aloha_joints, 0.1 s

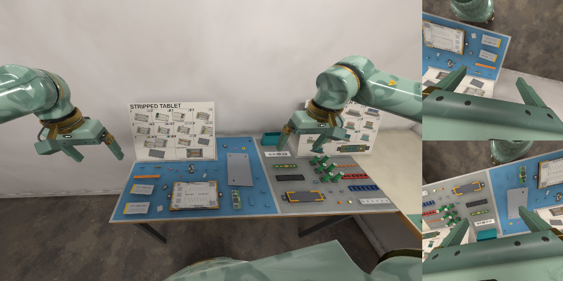R joints 91 76 -80 124 -127 118 -163, 363 -342 1114, 1 0 -100, 14 99 0, 110. L joints 95 56 -85 110 132 -117 86, 436 265 1113, 0 0 -100, 13 99 0, 110. Torso joints 410. Base. Head -11 46. Camera 122 -15 1448, 68 -13 -72, -19 -98 0
[1.652, 0.969, -1.485, 1.915, 2.295, -2.036, 1.495, 1.00, 1.591, 1.322, -1.402, 2.169, -2.216, 2.064, -2.847, 1.00, 0.410, 0.000, 0.000, 0.000, -0.187, 0.805]

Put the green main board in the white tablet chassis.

[1.682, 0.979, -1.493, 1.936, 2.308, -2.037, 1.507, 1.00, 1.595, 1.335, -1.373, 2.190, -2.216, 2.085, -2.850, 1.00, 0.387, 0.000, 0.000, 0.000, -0.187, 0.805]
